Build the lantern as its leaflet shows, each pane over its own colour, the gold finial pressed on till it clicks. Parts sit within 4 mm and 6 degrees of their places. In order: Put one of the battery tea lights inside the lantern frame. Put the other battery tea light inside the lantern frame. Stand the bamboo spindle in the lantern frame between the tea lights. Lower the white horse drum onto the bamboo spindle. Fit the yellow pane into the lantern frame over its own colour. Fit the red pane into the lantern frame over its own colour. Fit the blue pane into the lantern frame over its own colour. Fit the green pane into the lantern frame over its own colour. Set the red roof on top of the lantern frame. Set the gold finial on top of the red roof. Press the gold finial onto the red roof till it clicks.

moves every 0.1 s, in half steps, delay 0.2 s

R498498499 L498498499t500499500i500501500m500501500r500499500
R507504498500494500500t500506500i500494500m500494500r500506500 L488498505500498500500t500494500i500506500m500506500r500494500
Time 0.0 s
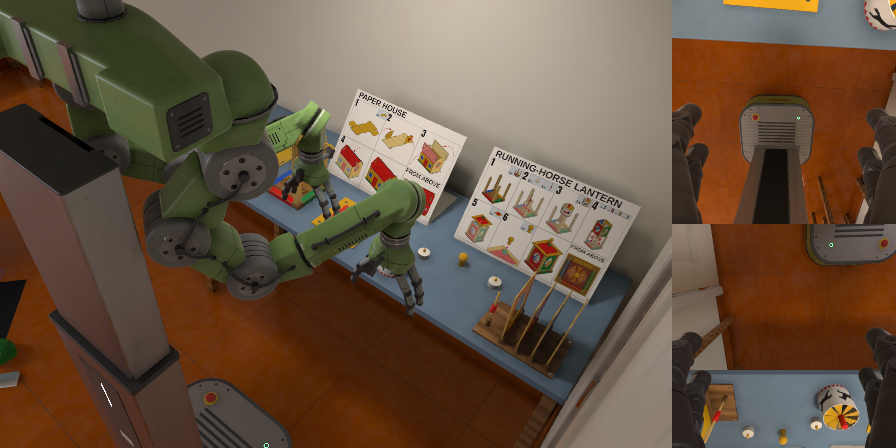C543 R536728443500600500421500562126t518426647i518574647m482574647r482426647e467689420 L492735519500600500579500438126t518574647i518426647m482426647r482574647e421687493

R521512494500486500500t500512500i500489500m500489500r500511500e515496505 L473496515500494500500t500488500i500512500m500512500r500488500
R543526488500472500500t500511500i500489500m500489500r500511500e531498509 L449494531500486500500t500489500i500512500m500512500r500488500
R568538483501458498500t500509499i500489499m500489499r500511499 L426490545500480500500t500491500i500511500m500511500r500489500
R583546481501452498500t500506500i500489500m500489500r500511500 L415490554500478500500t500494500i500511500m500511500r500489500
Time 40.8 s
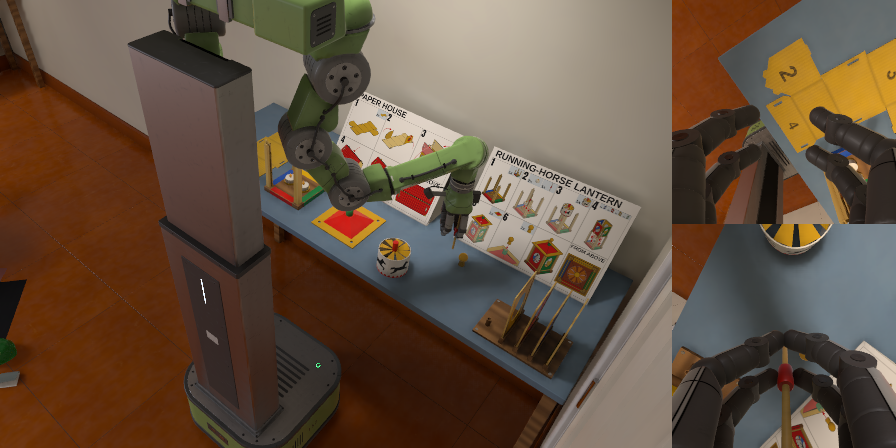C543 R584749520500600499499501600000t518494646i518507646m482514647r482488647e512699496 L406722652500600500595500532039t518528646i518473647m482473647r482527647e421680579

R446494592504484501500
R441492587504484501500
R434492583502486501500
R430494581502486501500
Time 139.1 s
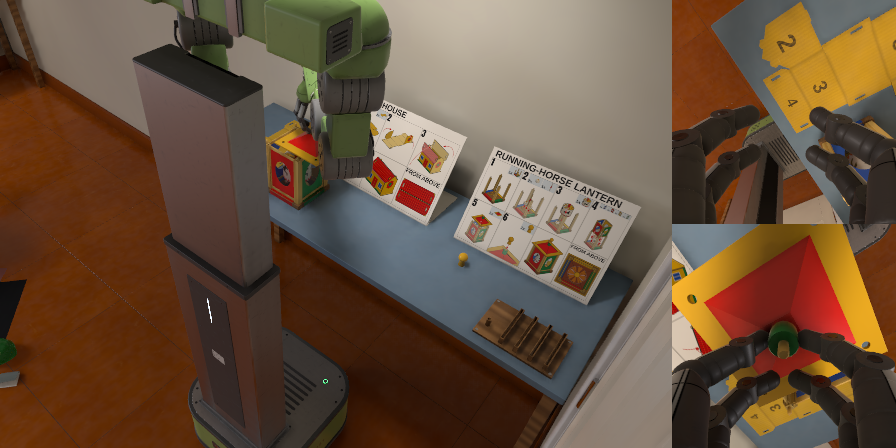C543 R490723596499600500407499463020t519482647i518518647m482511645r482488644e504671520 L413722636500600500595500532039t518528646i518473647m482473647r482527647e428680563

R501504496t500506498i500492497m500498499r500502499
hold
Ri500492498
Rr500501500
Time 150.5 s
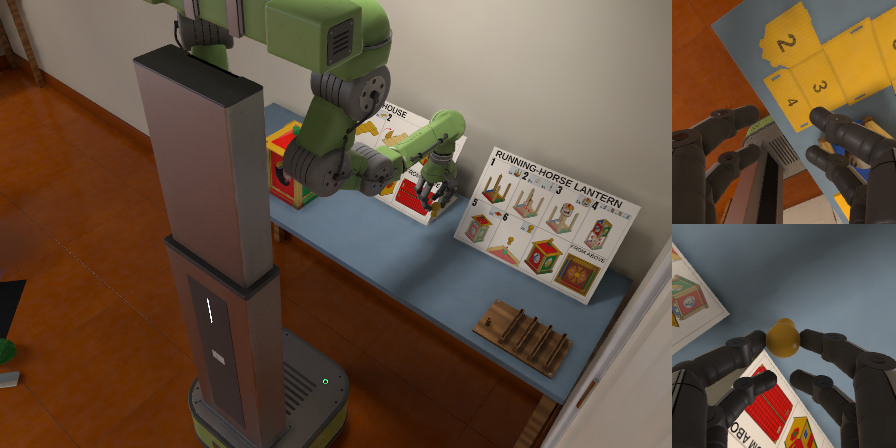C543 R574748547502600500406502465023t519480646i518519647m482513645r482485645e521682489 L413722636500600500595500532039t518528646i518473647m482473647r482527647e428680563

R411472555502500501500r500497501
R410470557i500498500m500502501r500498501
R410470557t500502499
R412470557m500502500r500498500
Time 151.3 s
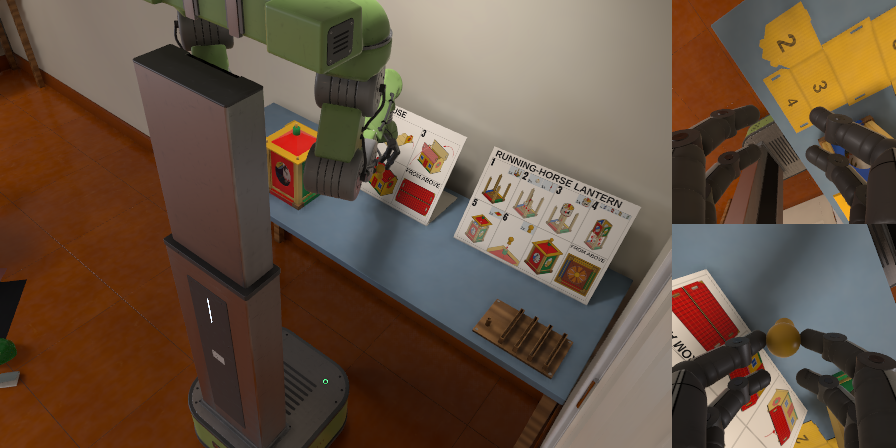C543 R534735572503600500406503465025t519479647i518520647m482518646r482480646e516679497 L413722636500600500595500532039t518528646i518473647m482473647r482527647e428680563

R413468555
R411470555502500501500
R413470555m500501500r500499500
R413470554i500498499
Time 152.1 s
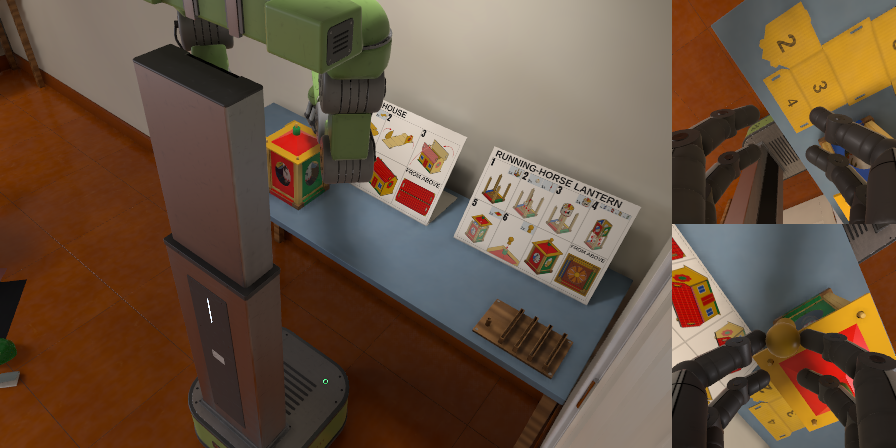C543 R498723596504600501406504466025t519479647i518520647m482519646r482480646e506671518 L413722636500600500595500532039t518528646i518473647m482473647r482527647e428680563

R423472548t500505499i500494499m500495499r500505499
R442478535502498501500t500506499i500493498m500494499r500506499
R462486522r500504499
R485492510502500501500t500503499i500495499m500499500r500501500
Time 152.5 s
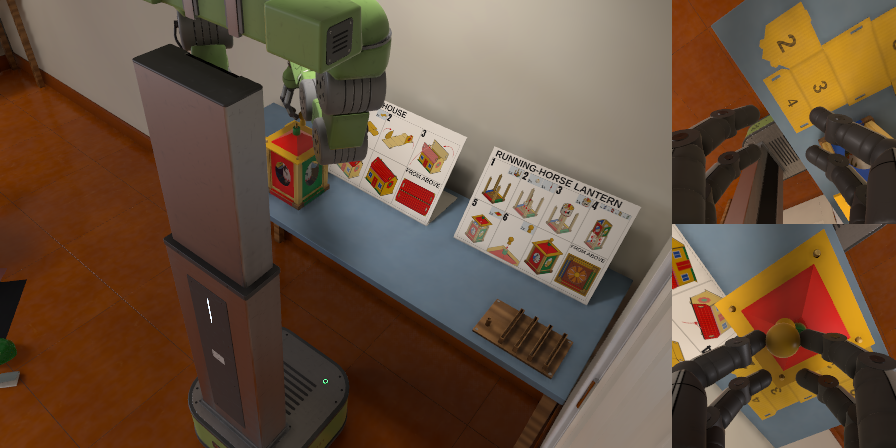C543 R480717607504600501406504465024t519480647i518520647m482516646r482482646e498664531 L413722636500600500595500532039t518528646i518473647m482473647r482527647e428680563

R498496499i500496499m500502500r500498500
Rt500502499i500497499m500503501r500497501
Rm500503501r500497501
Rt500502499i500498499
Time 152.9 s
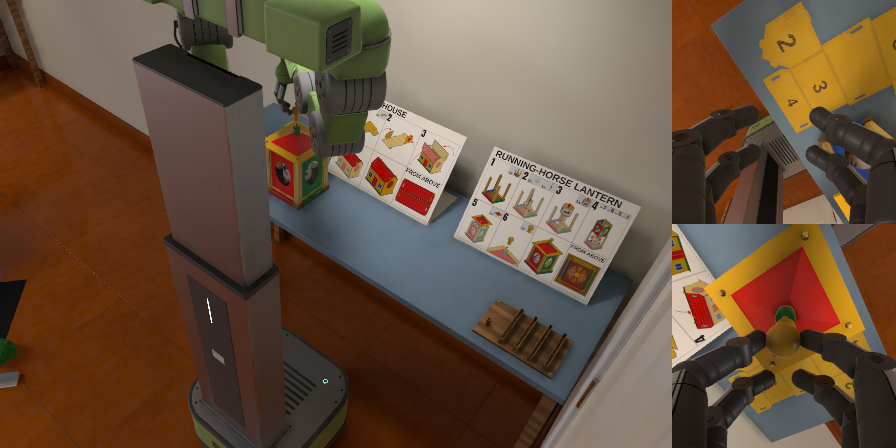C543 R476716610504600501406505465024t519480647i518520647m482514645r482484645e495662535 L413722636500600500595500532039t518528646i518473647m482473647r482527647e428680563

Rm500502500r500498500
R501504498501500498500t500501500m500502500
R501514498501500496500r500498500
R501520496504500495500r500499500
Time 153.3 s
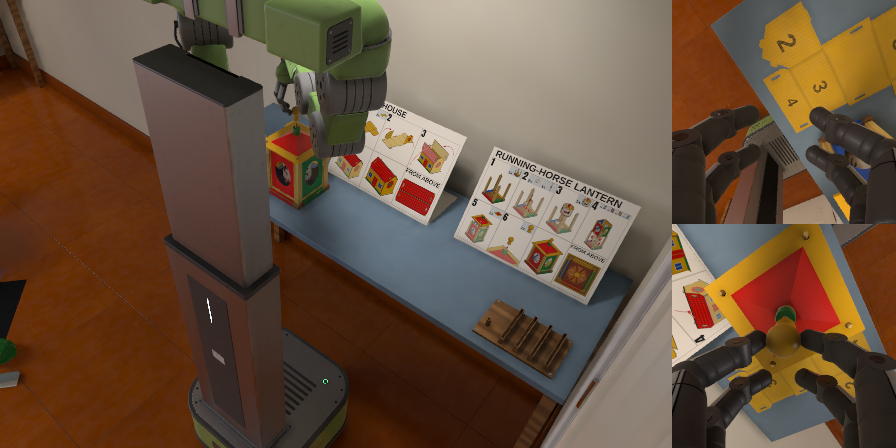C543 R476716610505600501406505465025t519480646i518520647m482517646r482481646e495662535 L413722636500600500595500532039t518528646i518473647m482473647r482527647e428680563

R501520496t500502499
R501518496e499500502
R499516496e499498502
R499512496t500503499i500496499m500498499r500502499e499502502
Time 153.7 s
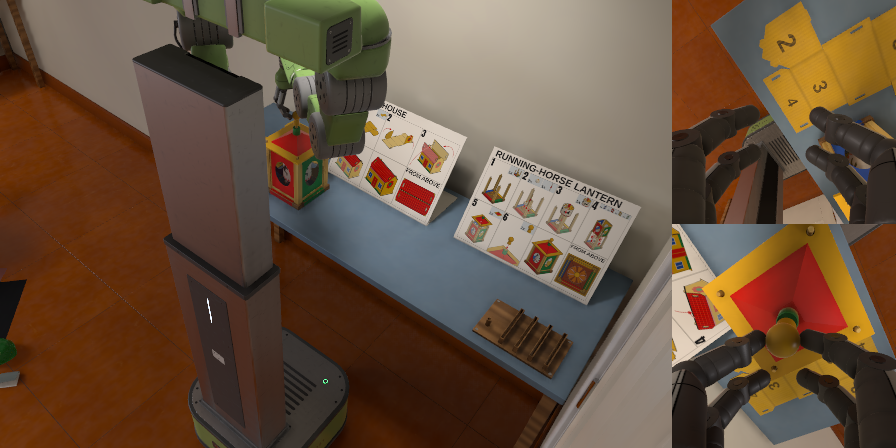C543 R476721610507600503407508465025t519479647i518520647m482518646r482480646e494664534 L413722636500600500595500532039t518528646i518473647m482473647r482527647e428680563

Rt500504499i500494499m500496499r500504499e499502504
Rt500505499m500496499r500504499
Ri500493498
Rt500504499i500495499m500499500r500501500
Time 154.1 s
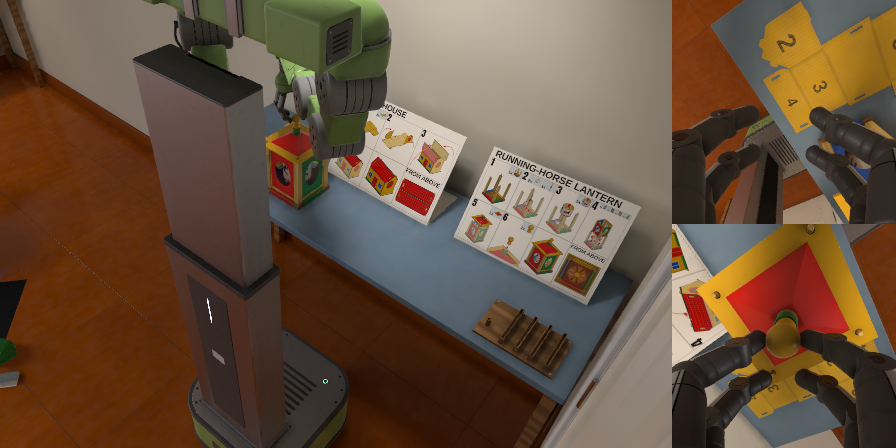C543 R476722610507600503407508465024t519480646i518519647m482516645r482482645e494664534 L413722636500600500595500532039t518528646i518473647m482473647r482527647e428680563

Rt500503499i500496499m500501500r500499500
Rt500502499i500497499m500502500
R501498496m500503501r500497501
Ri500498500
Rt500502500
R501498496i500497499
hold
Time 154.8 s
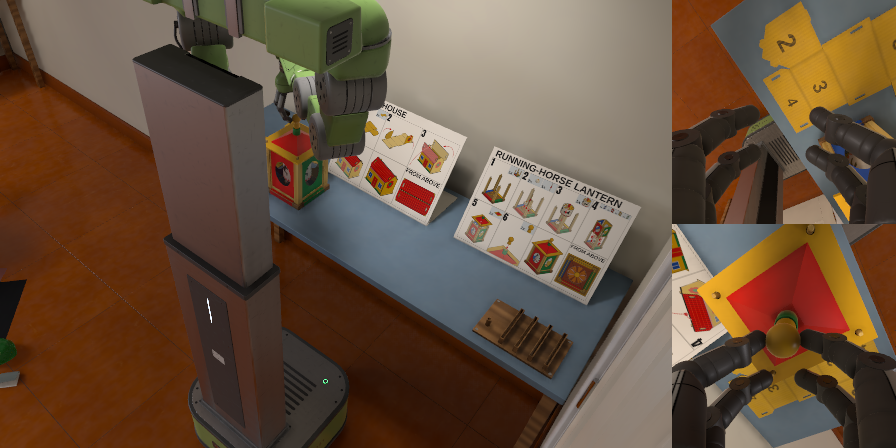C543 R476722610507600503407508465024t519479646i518520647m482517646r482482646e494664534 L413722636500600500595500532039t518528646i518473647m482473647r482527647e428680563

Ri500498499
R501498496t500501500i500499500
R501496496t500499500i500501501
R501494496i500502501m500502500r500498500
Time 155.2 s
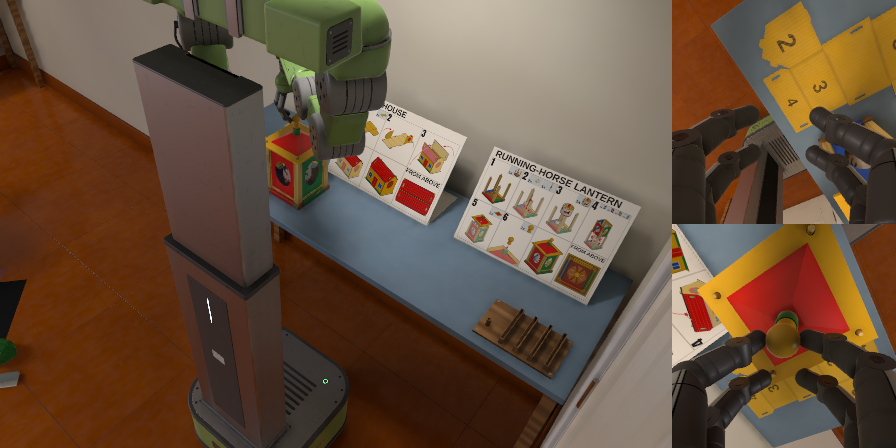C543 R476722610507600503407508465024t519479647i518520647m482517646r482481646e494664534 L413722636500600500595500532039t518528646i518473647m482473647r482527647e428680563

R501492498499500502500t500498500i500502500m500503500r500497500
R501484498497500503500t500497500i500503500m500504500r500496500
R501476496496500507500t500504500i500494499m500498501r500502501
R503474497497500510500t500506499i500493499m500496500
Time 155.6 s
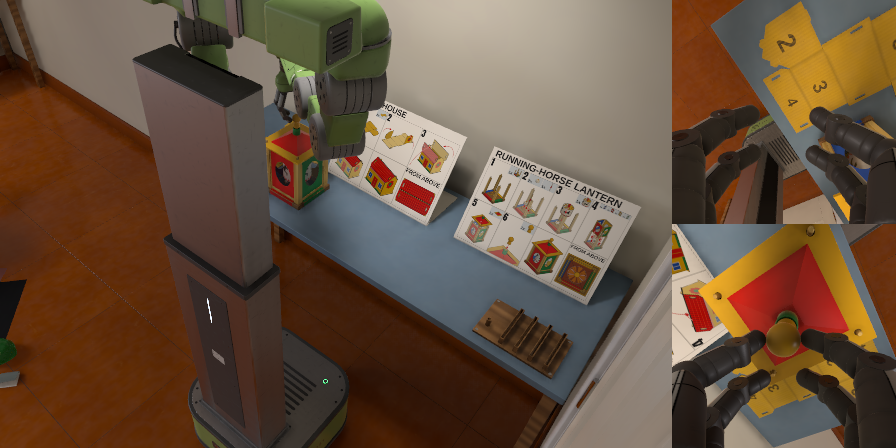C543 R476722610507600502406507465027t519478647i518522648m482518646r482480646e494664534 L413722636500600500595500532039t518528646i518473647m482473647r482527647e428680563

R503476497497500510500i500493499r500504500
R501484496t500506500i500494500m500495500r500506500
Ri500495500m500495500r500506500
R499506496t500504500i500495500
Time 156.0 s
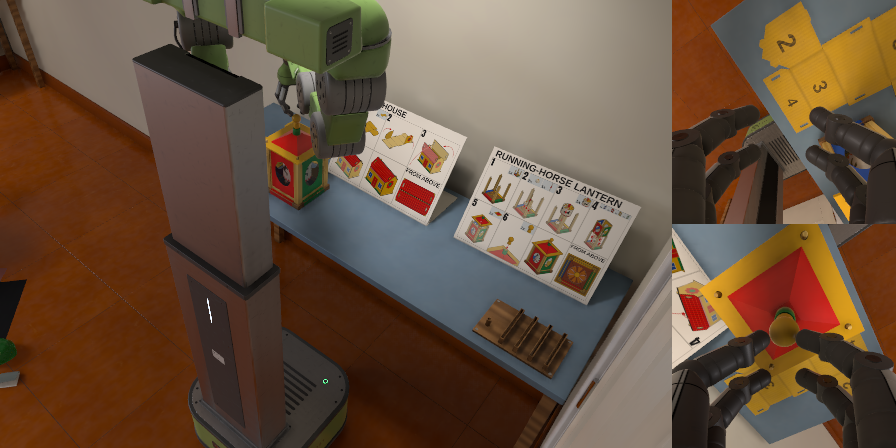C543 R477716610500600500406500465017t519483646i518516647m482516646r482481647e496661535 L413722636500600500595500532039t518528646i518473647m482473647r482527647e428680563

R499514496t500505500i500494500m500495500r500506500
R501518498t500505500i500494500m500495500r500506500
R501520498t500505500i500497500m500495500r500506500
R504524495t500505500i500498499m500495500r500506500
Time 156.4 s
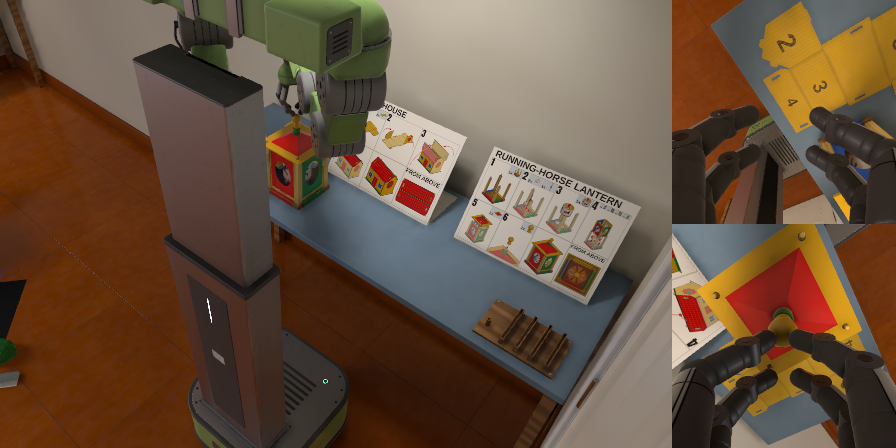C543 R476718609500600499406500465007t519488647i518511647m482512647r482487647e496662535 L413722636500600500595500532039t518528646i518473647m482473647r482527647e428680563

R504532495t500506500m500495500r500505500
R501538496t500501500i500496499m500499500r500502500
R500544494t499506497i500486495m500492496r500509495
R500544494
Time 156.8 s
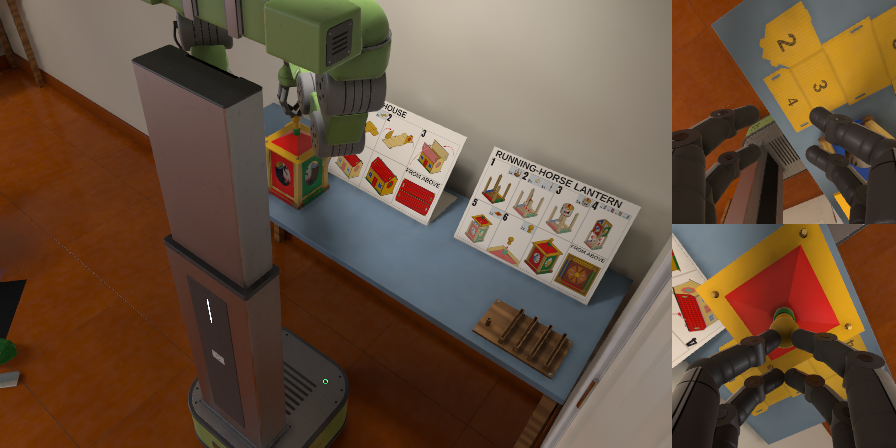C543 R477718610500600500406500465007t519491647i518515648m482507647r482493648e496662536 L413722636500600500595500532039t518528646i518473647m482473647r482527647e428680563

hold
hold
hold
R502526494
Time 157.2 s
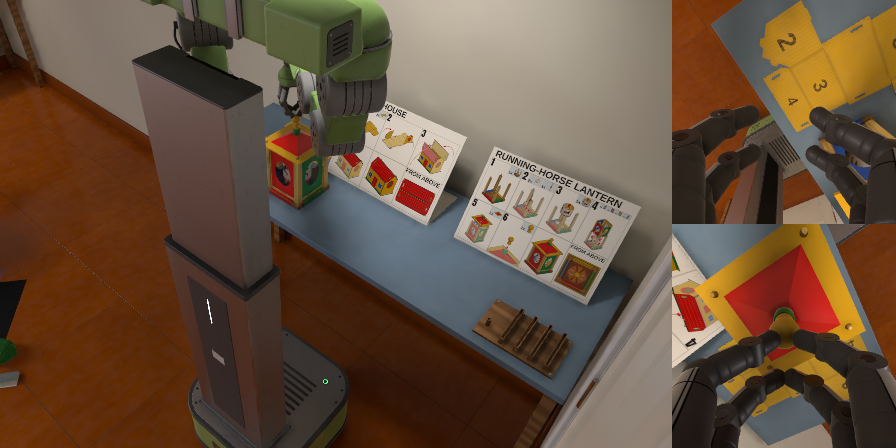C543 R477719610500600500406500465008t519490645i518514647m482506646r482494646e496662536 L413722635500600500595500532039t518528646i518473647m482473647r482527647e428680564

R502510494t500505499i500489497m500495497r500506497
R502496494t500502500i500496499m500498499r500502499
R500484494t500499500i500501500m500501500r500499500
R500484494t500498499i500502499m500501500r500499500
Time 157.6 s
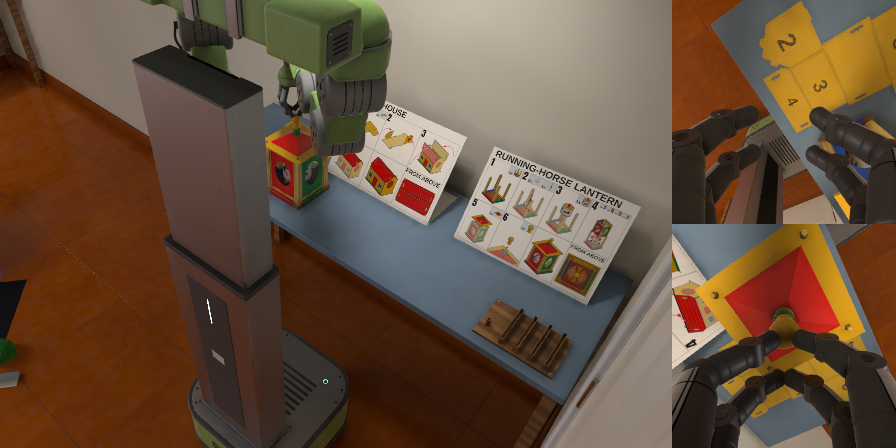C543 R477719610500600499406500465007t519490646i518514647m482506646r482494646e496662536 L413722636500600500595500532039t518528646i518473647m482473647r482527647e428680564

R500492494t500494500i500506500m500506500r500494500
R502508494t500489501i500510500m500513500r500487500
R501522496t500486501i500512500m500516500r500484500
R501528498t500491501i500508500
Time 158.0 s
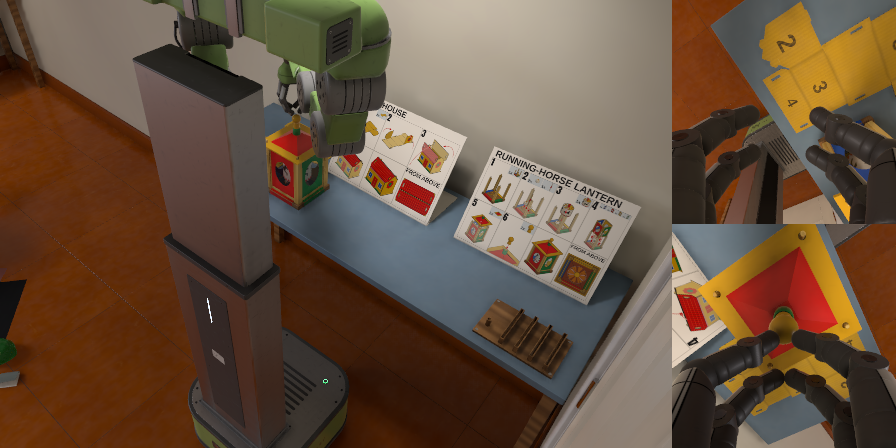C543 R476717610500600500406500465013t519487645i518516647m482510646r482491646e496662535 L413722636500600500595500532039t518528646i518473647m482473647r482527647e428680563

R501524498i500503500
R501514498t500499500
R501504496
hold
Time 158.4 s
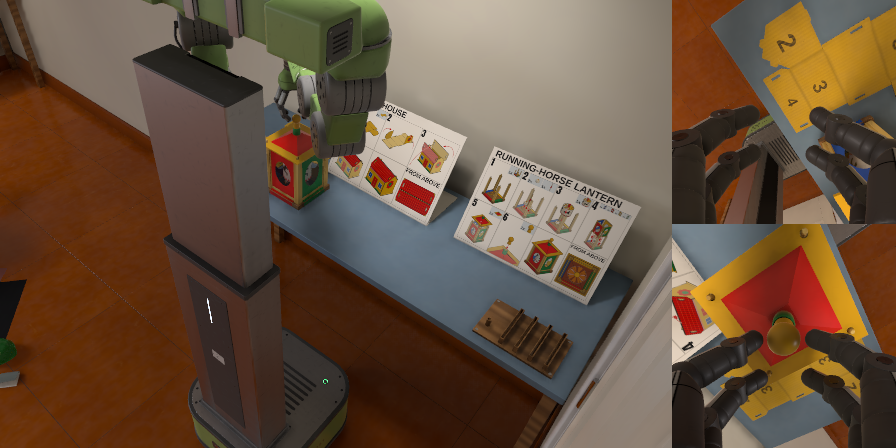C543 R477722610500600499406500465033t519476647i518525647m482523646r482477646e496664535 L413722636500600500595500532039t518528646i518473647m482473647r482527647e428680563

Rt500503500i500497500m500498500r500502500
Ri500496499m500497499r500503499
Rt500511497i500484495m500485496r500515496
Rt500502500i500497500m500497500r500503500
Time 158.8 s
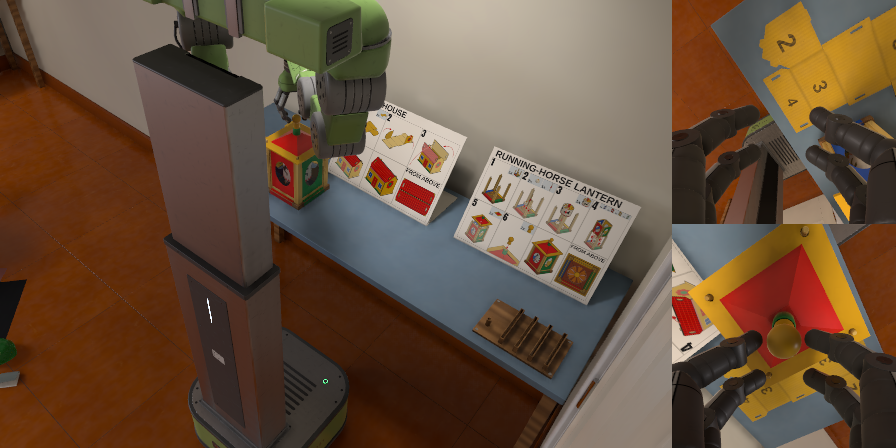C543 R477723609500600500406500465032t519476646i518524647m482524646r482476646e496665535 L413722636500600500595500532039t518528646i518473647m482473647r482527647e428680563

Rt500506498i500492498m500493498r500507498
Rt500511496i500485495m500491497r500509497
Rt500510496i500486495m500491496
Rt500510498i500487496m500494499r500506499
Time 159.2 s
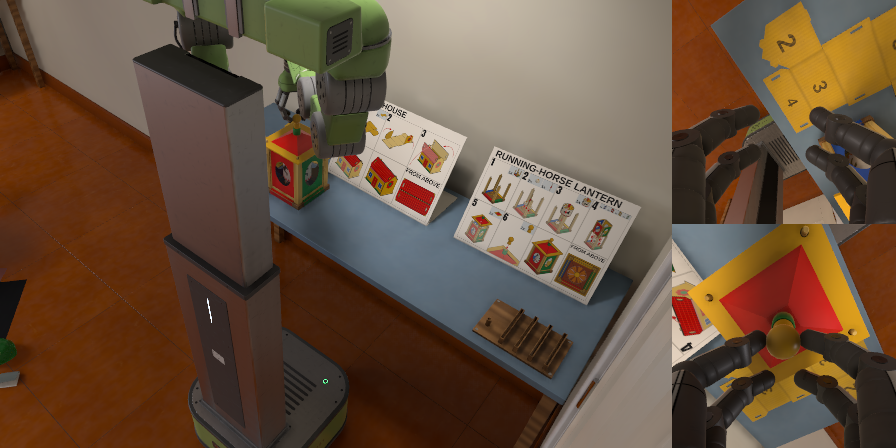C543 R477723610500600500406500465024t519480646i518520646m482516645r482484645e496665535 L413722636500600500595500532039t518528646i518473647m482473647r482527647e428680563

Rt500507498i500490497m500502501r500499501
Rt500505499i500493498m500506503r500494502
Rt500504499i500495499m500507503r500493503
Rt500502499i500497499m500507502r500492502
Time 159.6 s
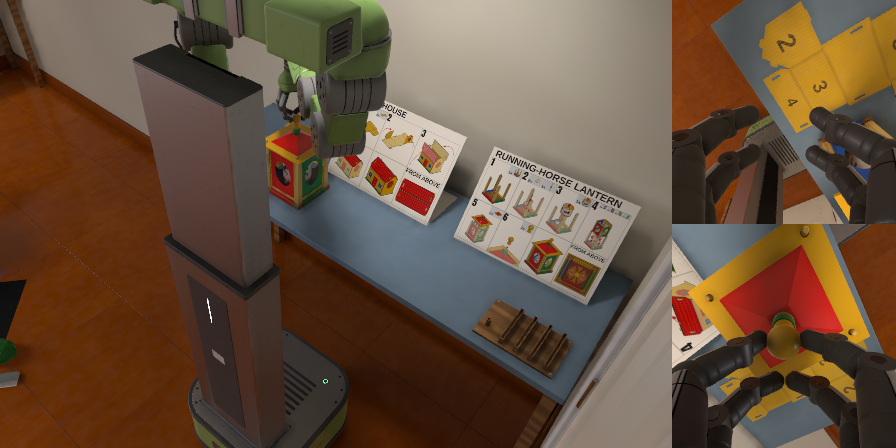C543 R477723610500600500406500465023t519481646i518520646m482509643r482492643e496665535 L413722636500600500595500532039t518528646i518473647m482473647r482527647e428680563

R501492498i500497500m500506502r500494502
R501488498t500502499i500498499r500495501
R499490496t500502500i500498500m500503501
Ri500497499
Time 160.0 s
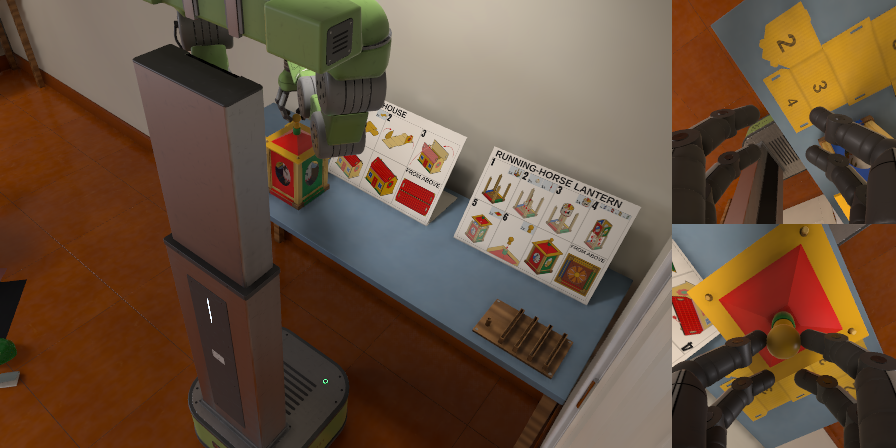C543 R477722610500600500406500465025t519480646i518521647m482517646r482483645e496665535 L413722636500600500595500532039t518528646i518473647m482473647r482527647e428680563

Ri500496499m500500499r500501500
Rr500501500
Ri500497499m500501500r500500501
R501500498r500499500
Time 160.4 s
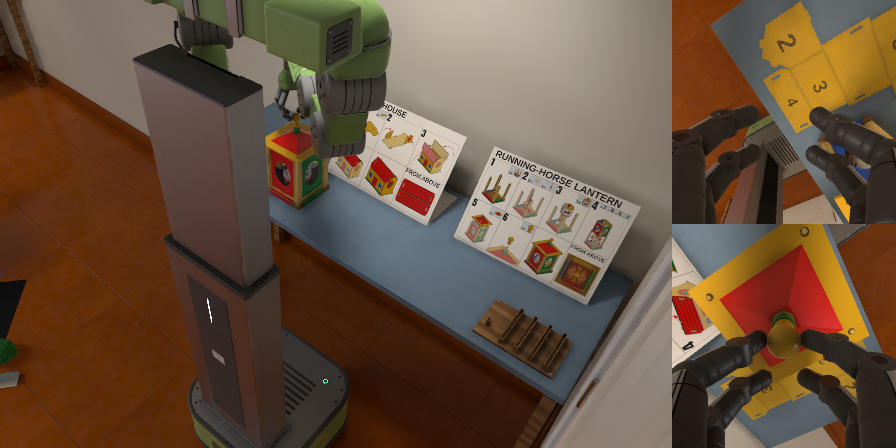C543 R477721609500600500406500465025t519480647i518521647m482518646r482482646e496664535 L413722636500600500595500532039t518528646i518473647m482473647r482527647e428680563

R501502498t500501499i500498499r500498500
R501504496
R501504496i500499500m500501501
R501504496t500501500m500501500
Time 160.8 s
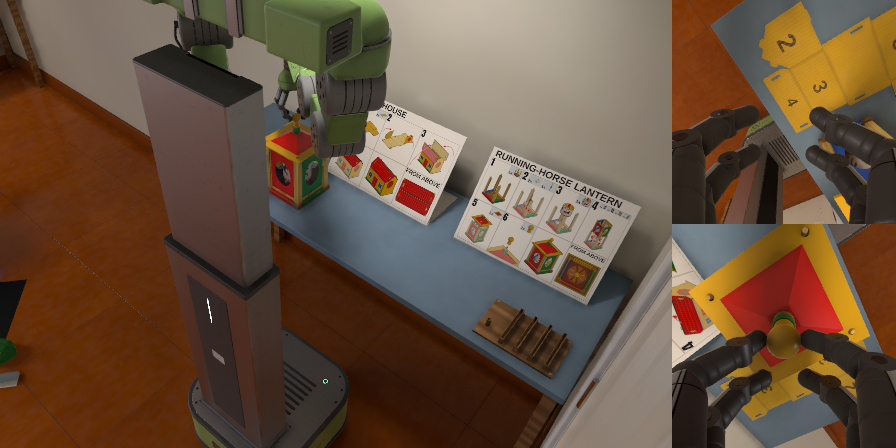C543 R477722610500600500406500465025t519479647i518521646m482519646r482481646e496664535 L413722636500600500595500532039t518528646i518473647m482473647r482527647e428680563

R501502496i500500501m500499500r500501500
Rt500499500i500501500m500500499r500499500
Rt500498500i500502500m500502500
Rt500497500i500502499m500503500r500497500
Rt500496500i500504499m500504500r500496500
Ri500503500m500504500r500496500
